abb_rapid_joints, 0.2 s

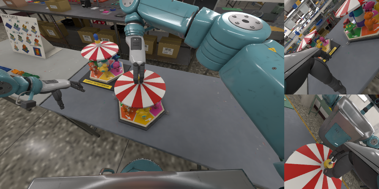R joints 110 -3 -89 50 130 -115 -115, 463 -2 229, 0 0 -100, -100 3 0, 36, tips 15 21 125, 21 73 126, 4 72 125. L joints 33 83 -26 124 78 -53 8, 453 330 106, 0 0 -100, -87 50 0, 96, tips 15 12 123, 21 -106 124, 4 -106 125. Torso joints 241. Base. Camera 170 -3 487, 61 -2 -79, -3 -100 0
T_ROB_R: MoveAbsJ [110.2,-3.0,-89.0,50.1,130.5,-115.4,-115.1], vmax, fine, tool0;
T_ROB_R: g_MoveTo 36.2;
T_ROB_R: Set_thumb [14.7,21.1,124.7];
T_ROB_R: Set_index [21.3,72.7,125.7];
T_ROB_R: Set_middle [3.5,71.7,124.9];
T_ROB_L: MoveAbsJ [33.0,83.3,-26.5,123.6,77.9,-53.2,8.2], vmax, fine, tool0;
T_ROB_L: g_MoveTo 96.0;
T_ROB_L: Set_thumb [15.2,12.0,123.1];
T_ROB_L: Set_index [21.2,-105.7,124.2];
T_ROB_L: Set_middle [4.1,-106.2,125.3];
Set_torso [240.8];
Set_base [0.0,0.0,0.0];

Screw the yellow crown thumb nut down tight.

T_ROB_R: MoveAbsJ [109.8,-0.4,-88.2,52.9,131.5,-111.9,-108.8], vmax, fine, tool0;
T_ROB_R: g_MoveTo 27.5;
T_ROB_R: Set_thumb [14.7,28.0,124.7];
T_ROB_R: Set_index [21.3,65.7,125.7];
T_ROB_R: Set_middle [4.5,66.7,125.9];
T_ROB_L: MoveAbsJ [33.1,83.1,-26.5,123.6,77.7,-53.4,8.3], vmax, fine, tool0;
